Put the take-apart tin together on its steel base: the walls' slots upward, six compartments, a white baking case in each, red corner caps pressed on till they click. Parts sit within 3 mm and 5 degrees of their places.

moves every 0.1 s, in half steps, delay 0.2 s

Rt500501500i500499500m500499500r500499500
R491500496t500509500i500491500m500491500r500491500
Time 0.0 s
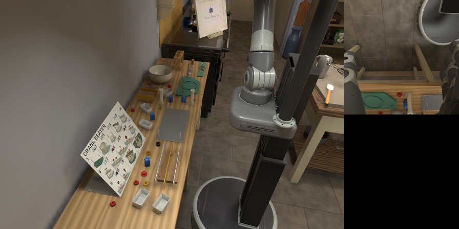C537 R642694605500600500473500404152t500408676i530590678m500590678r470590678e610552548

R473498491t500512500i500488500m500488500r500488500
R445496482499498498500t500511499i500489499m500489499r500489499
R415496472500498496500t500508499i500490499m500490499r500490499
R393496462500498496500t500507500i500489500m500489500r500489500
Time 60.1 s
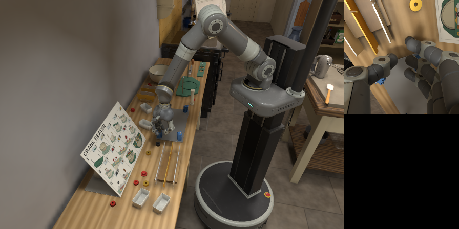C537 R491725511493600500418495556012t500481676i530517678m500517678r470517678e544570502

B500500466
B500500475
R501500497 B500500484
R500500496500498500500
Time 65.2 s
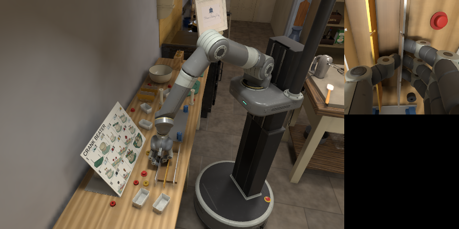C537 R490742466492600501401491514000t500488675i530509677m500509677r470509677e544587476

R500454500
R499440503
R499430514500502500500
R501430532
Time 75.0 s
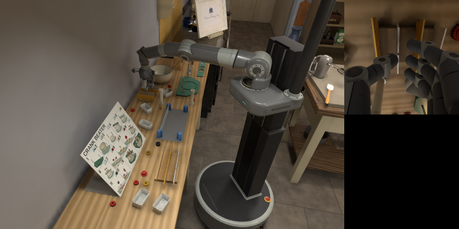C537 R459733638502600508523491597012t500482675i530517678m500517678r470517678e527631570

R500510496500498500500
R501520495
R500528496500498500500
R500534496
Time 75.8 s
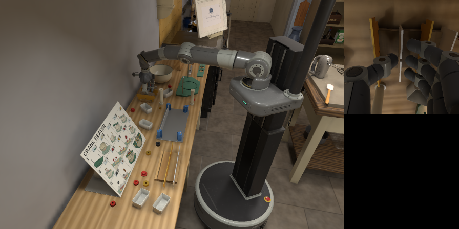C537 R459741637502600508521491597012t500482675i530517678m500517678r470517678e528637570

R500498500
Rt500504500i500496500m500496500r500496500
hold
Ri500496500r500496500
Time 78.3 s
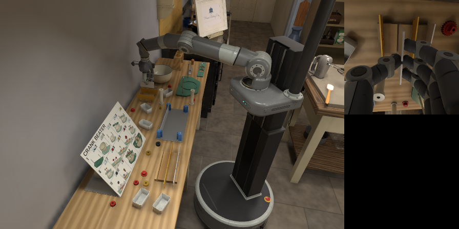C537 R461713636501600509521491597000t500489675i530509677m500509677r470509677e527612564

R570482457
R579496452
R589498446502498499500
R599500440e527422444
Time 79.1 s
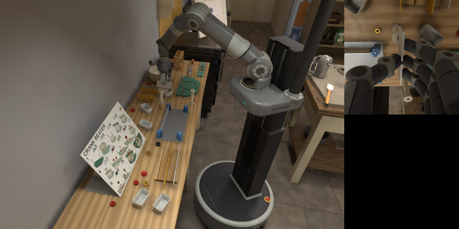C537 R499707612501599510520490598000t500489675i530509677m500509677r470509677e538574541

R614500433
R611502432
R604510436499498498500
R592522444
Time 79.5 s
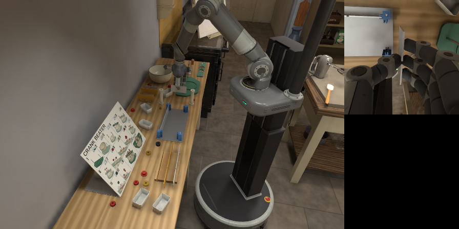C537 R523707597501599510519490598000t500489675i530509677m500509677r470509677e550560536

R564550463
R533576482
R512572493
R503550498
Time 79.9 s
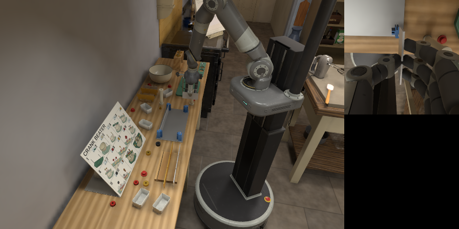C537 R538718588501599510518490598000t500489675i530509677m500509677r470509677e552559542

R502524499500500500500
hold
hold
hold
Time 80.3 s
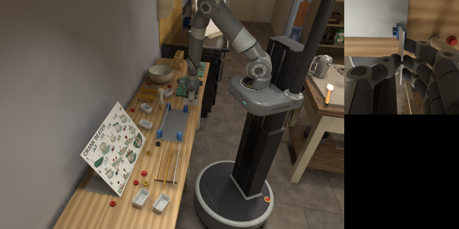C537 R539725588502599510518490598000t500489675i530509677m500509677r470509677e549564548

R488500503
R471500506501500497500
R453500508
R440500509502500496500
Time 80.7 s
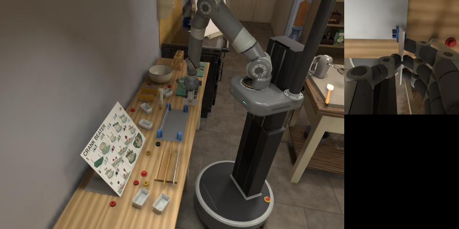C537 R536725589502599510518490598000t500489675i530509677m500509677r470509677e546565545

R435500512502500496500
R435500512502500496500
R443502511502502496500
R453504508502500496500
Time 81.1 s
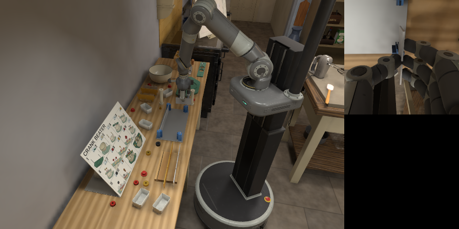C537 R522725591505599511518488598000t500489675i530509677m500509677r470509677e538572535

R472510503
R491514501500500500500
R501510502
hold
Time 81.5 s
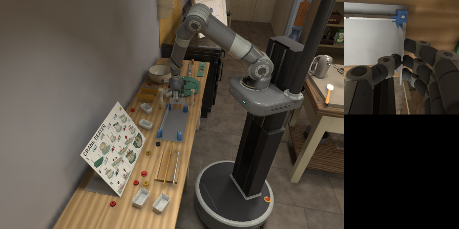C537 R515727592507599512518487597000t500489675i530509677m500509677r470509677e534578532

R499500498
R500500500
hold
R500500500
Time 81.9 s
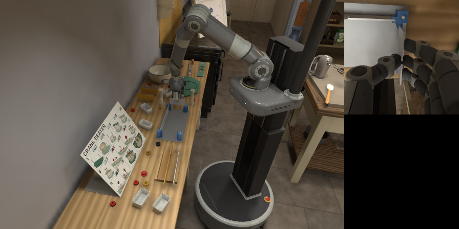C537 R515727592507599512518487597000t500489675i530509677m500509677r470509677e534578533

R499502498500498500500
R499504498
R500506500
R501506502
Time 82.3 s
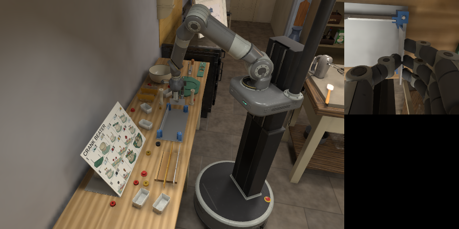C537 R515728592507599512517487598000t500489675i530509677m500509677r470509677e534578533

hold
R497500499
R497500499
R500502500499500503500
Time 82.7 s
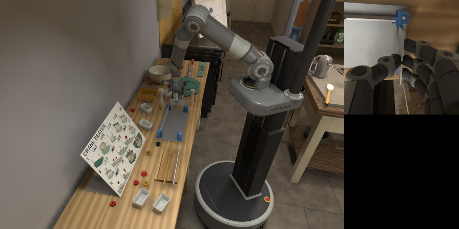C537 R515729593507599512517487598000t500489675i530509677m500509677r470509677e533579533

R503502501501500506500
R504502500501500506500
R503504498501500506500
R502508499500500504500
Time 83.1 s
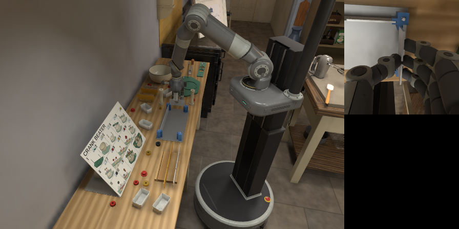C537 R515729593504599513518487598000t500489675i530509677m500509677r470509677e535577536

R500510500
R500508500
hold
hold
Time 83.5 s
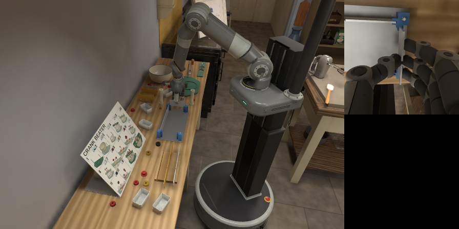C537 R515731592502599513518487598000t500489675i530509677m500509677r470509677e535577538

hold
R500512500
R500524500
R500532500
R500534500
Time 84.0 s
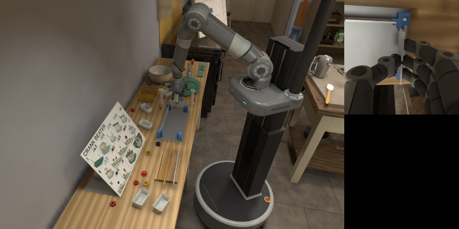C537 R515733592502599513518487598000t500489675i530509677m500509677r470509677e534579539

R500532500
R501526502t500514493i500492496m500493497r500492496
R500514500t500505498i500497499m500498499r500497499
Rt500499500i500501500m500501500r500501500
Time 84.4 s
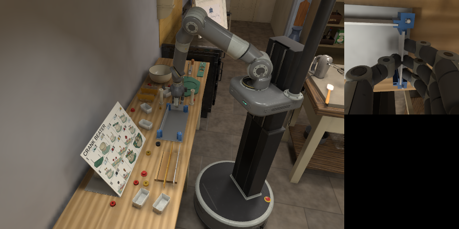C537 R515740593502599513518487598000t500489675i530509677m500509677r470509677e531584543

Rt500498500i500502500m500502500r500502500
R500502500t500497500i500503500m500503500r500503500
Rt500496500i500504500m500504500r500504500
hold
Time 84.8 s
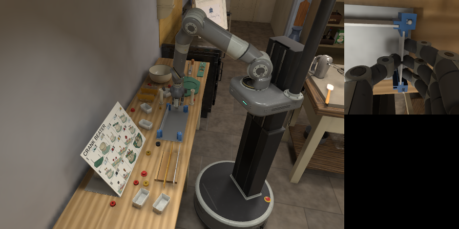C537 R515741592502599513518487598001t500487675i530511678m500511677r470511678e531584543

Ri500503500m500503500r500504500
Rt500498500i500503500m500502500
Rt500498500m500502500
Rt500498501m500502501
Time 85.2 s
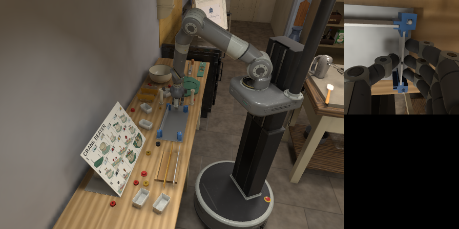C537 R515741592502599513518487598008t500483675i530515678m500515677r470515678e531584543

hold
hold
R500484500
R501466495500498500500
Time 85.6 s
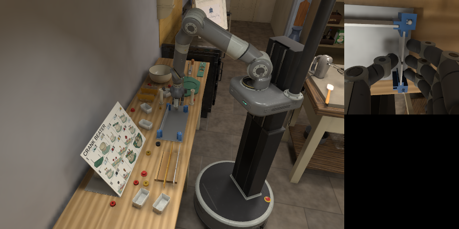C537 R515741592502599513518487598012t500481676i530517678m500517678r470516678e531584543

R502452476500490500500
R500446451500482500500
R498462419500472500500
R498484393499462498500
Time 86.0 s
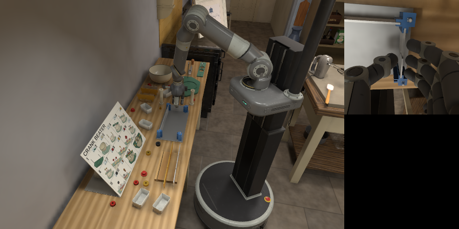C537 R515733589501599513513487598012t500481676i530517678m500517678r470516678e536576537

R499498379499458498500
R498500377497458499500
R498500377497456499500
R499500379499456498500
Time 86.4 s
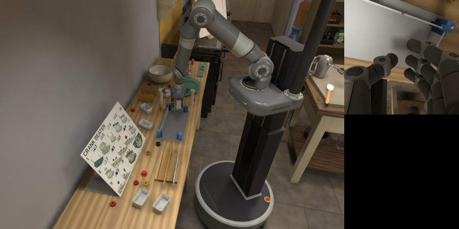C537 R515730565498599512484488598012t500481676i530517678m500517678r470516678e540569526

R498500377499456498500
R498500374497456499500
R499500379497458499500
R499500379499458498500
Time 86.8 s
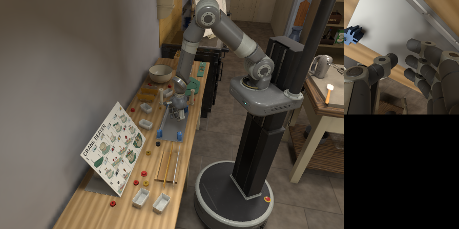C537 R514730538494599510452488587012t500481676i530517678m500517678r470516678e544567512

R498500377499456498500
R499502376497456499500
R498500377497458499500
R498500377500458500500
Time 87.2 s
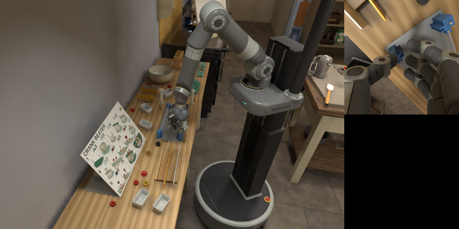C537 R514730510493599507426490566012t500481676i530517678m500517678r470516678e549567495

R499500376500456500500
R499500379499456498500
R497502387499460498500
R497506399497464499500
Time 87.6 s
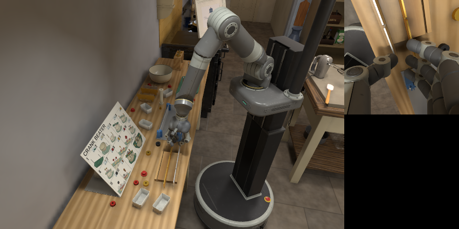C537 R513730483491600504408490538012t500481676i530517678m500517678r470516678e557570479

R498512431497474499500
R498516466500486500500
R499510487
hold
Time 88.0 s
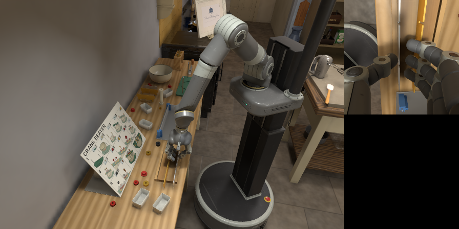C537 R513732464491600502402491516012t500481676i530517678m500517678r470516678e559574472

hold
R500500500
R498502501
R498510501
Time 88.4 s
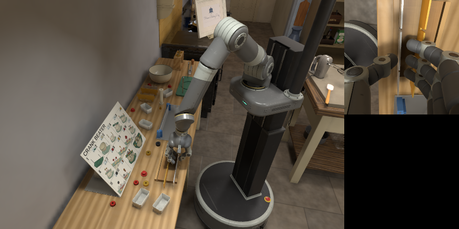C537 R513733463491600502402491515012t500481676i530517678m500517678r470516678e559574471

R498518501
R500528500
R500532500
R501530502
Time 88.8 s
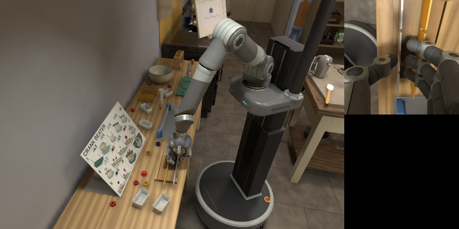C537 R512736463491600502402491515012t500481676i530517678m500517678r470516678e556577471

R498522501
hold
R500502500
hold
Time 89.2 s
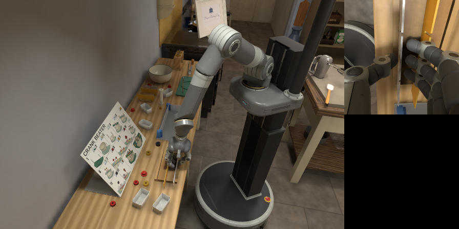C537 R512742463491600502402491515012t500481676i530517678m500517678r470516678e554581470

Rt500504500i500497500m500496500r500497500
Rt500505500i500496500m500495500r500496500
Rt500505500m500495500
Rt500505500i500496500m500494500r500496500
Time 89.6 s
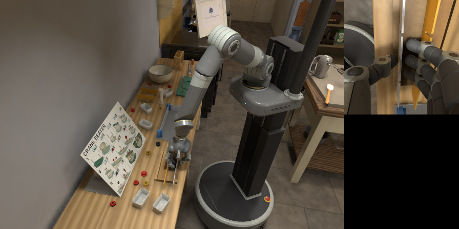C537 R512742463491600502402491515008t500483676i530515678m500515678r470515678e554581470

Rt500505500i500496500m500495500r500496500
Rt500505500i500496501m500495500
Rt500500499i500496500m500499499r500496500
Rt500505498i500499499m500496498r500499499
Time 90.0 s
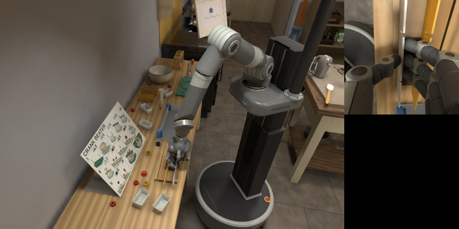C537 R512742463491600502402491515000t500487676i530511678m500510679r470511678e554581470

Rt500513494i500495497m500492497r500495498
Rt500522490i500491496m500489496r500491496
Rt500523488i500489495m500487494r500489495
hold
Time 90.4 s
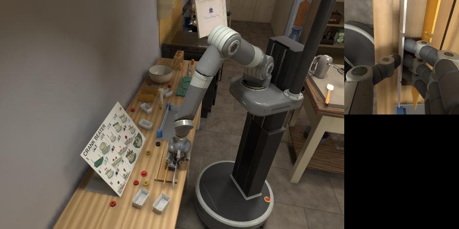C537 R512742463491600502402491515000t500489676i530510678m500510678r470510678e554581470

Rm500486494
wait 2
R500486500
R500472500
R500454500
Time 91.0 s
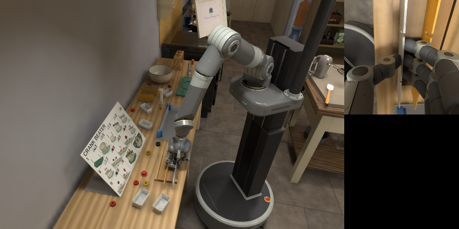C537 R512741463491600502402491515000t500489676i530510677m500509678r470510677e554580470

R502442503500502500500
R501432513500510500500
R503432528500522500500
R509452558500546500500
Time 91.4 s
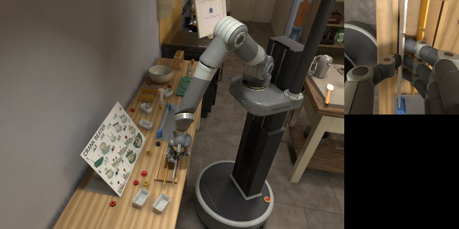C537 R512728464491600502402491518000t500489676i530510677m500509678r470510677e561571473

R512476582500568500500
R511492594500576500500
R512498596500578500500
R513500598502578499500
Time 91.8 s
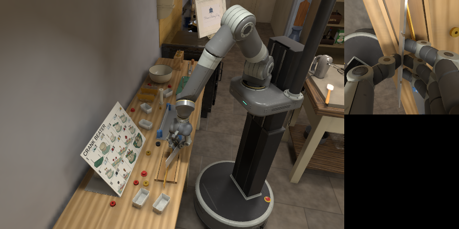C537 R515722480492600505420491560000t500489676i530510677m500509678r470510677e565564477

R512500596502576499500
R512500596502576499500
R513500595502578499500
R512500596500578500500
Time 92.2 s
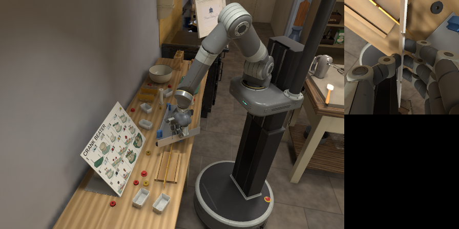C537 R518722502497600509468491594000t500489676i530510677m500509678r470510677e562564481

R513500598500578500500
R511500599502576499500
R512500596502576499500e469522510
R513500595502576499500
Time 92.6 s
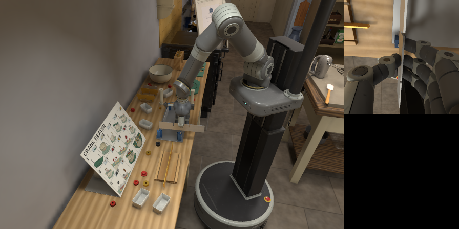C537 R521722523503600509527491596000t500489676i530510677m500509678r470510677e555567485

R513498598502578499500
R511498599502578499500
R512500596502576499500
R512500596503576501500
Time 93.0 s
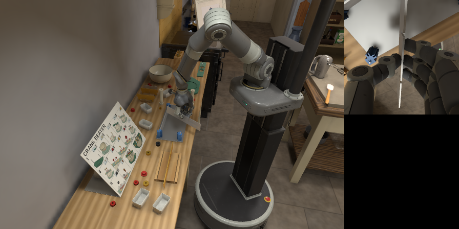C537 R524722545508600506577490563000t500489676i530510677m500509678r470510677e546572490

R514500597503576501500
R513502595500576500500
R510504590500570500500
R507512566500550500500
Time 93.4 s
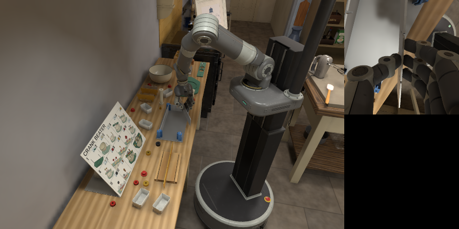C537 R526722566510599501599490509000t500489676i530510677m500509678r470510677e536581500

R506516536500530500500
R504512514
R502502503503502501500
hold
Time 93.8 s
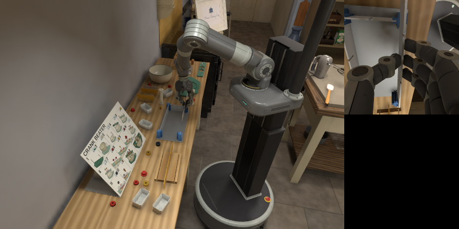C537 R528725576510599498598490482000t500489676i530510677m500509678r470510677e530587507

R499498498500500500500
hold
R500500500
R501500497
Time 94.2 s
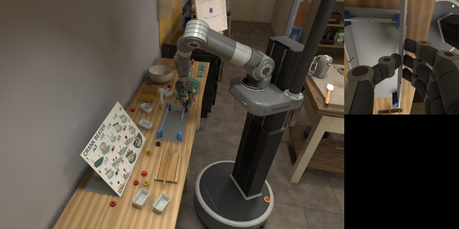C537 R528725576510599498598490482000t500489676i530510677m500509678r470510677e531587507

R498500482
R491500463497500499500
R488500442
R487500428496500498500
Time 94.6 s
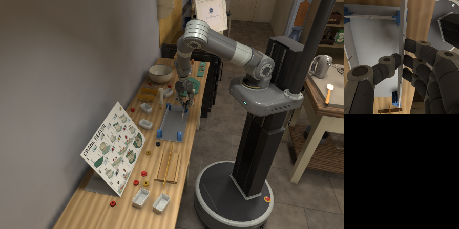C537 R527725572510599497598489482000t500489676i530510677m500509678r470510677e531586504

R486500427
R486502438497500499500
R491510463
R498516485
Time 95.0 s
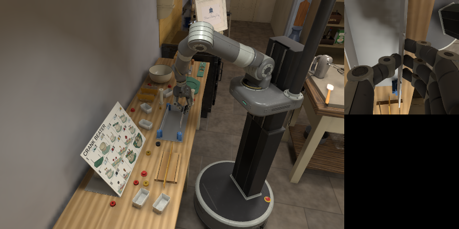C537 R524725557511599496598488482000t500489676i530510677m500509678r470510677e535585494

R500512496499500498500
hold
hold
hold
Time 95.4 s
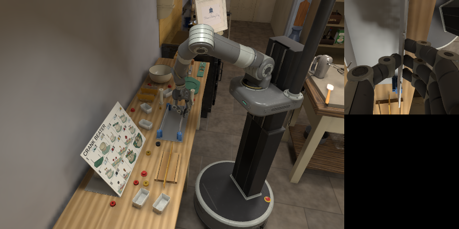C537 R523728555512599495598487482000t500489676i530510677m500509678r470510677e535587493

hold
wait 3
R499498503
hold
hold
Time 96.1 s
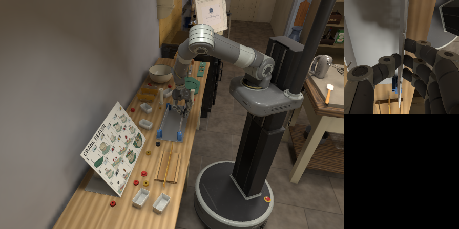C537 R523727555512599495598487482000t500489676i530510677m500509678r470510677e535587493

hold
R500500500
R500502500
R502504499
R502506499
R500506500
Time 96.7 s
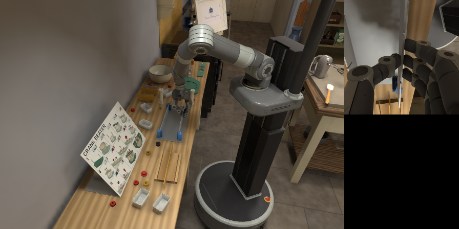C537 R523728555512599495598487482000t500489676i530510677m500509678r470510677e534587493

R498506501
hold
R502500503
R501500502
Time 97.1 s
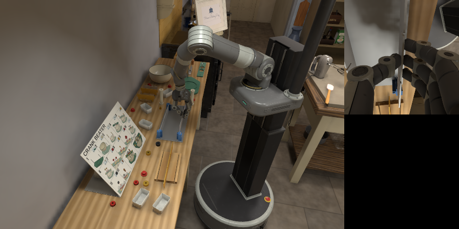C537 R523729555512599495598487482000t500489676i530510677m500509678r470510677e534589493

R500504500503500501500
R499504498
R501504497502500499500
R502506499502500499500
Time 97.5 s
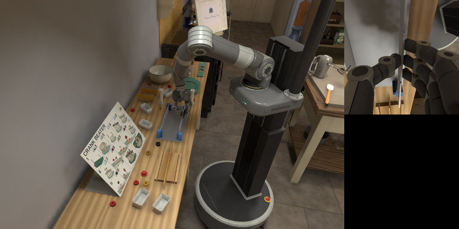C537 R523730555512599496598488482000t500489676i530510677m500509678r470510677e534589493

R500508500
R500506500
hold
hold
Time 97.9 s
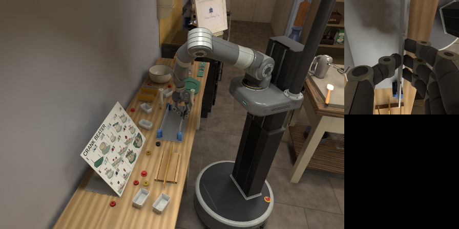C537 R523731555512599497598487482000t500489676i530510677m500509678r470510677e533591492

hold
R500510500
R500524500
R500532500
R500534500
